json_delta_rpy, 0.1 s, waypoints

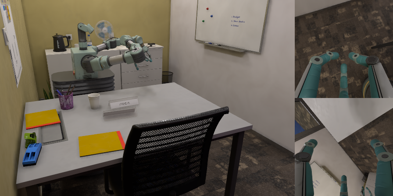R 491 -154 204, 64 -8 -77, -27 91 -32, 142, tips 0 -81 147, 70 41 147, -70 41 147. L 742 378 109, 48 -14 -87, 17 -95 25, 30, tips 0 23 147, 20 -11 147, -20 -12 147. Base. Camera -186 -1958 625, 34 87 -36, 93 -36 0

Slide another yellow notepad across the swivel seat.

{"right": {"position": {"x": -11.3, "y": -62.4, "z": -5.3}, "rotation": {"roll": -2.4, "pitch": -0.7, "yaw": -4.0}, "thumb": {"thumb_x": 0.0, "thumb_y": 0.8, "thumb_z": 0.4}, "index": {"index_x": 0.0, "index_y": -0.1, "index_z": 0.1}, "middle": {"middle_x": 0.0, "middle_y": -0.4, "middle_z": 0.2}}, "left": {"position": {"x": -0.2, "y": 0.8, "z": 0.4}, "thumb": {"thumb_x": 0.0, "thumb_y": 0.2, "thumb_z": 0.1}, "index": {"index_x": 0.2, "index_y": -0.2, "index_z": 0.1}, "middle": {"middle_x": -0.2, "middle_y": 1.0, "middle_z": 0.0}}, "base": {"forward": 0.0, "left": 0.1, "turn_left": 0.0}}
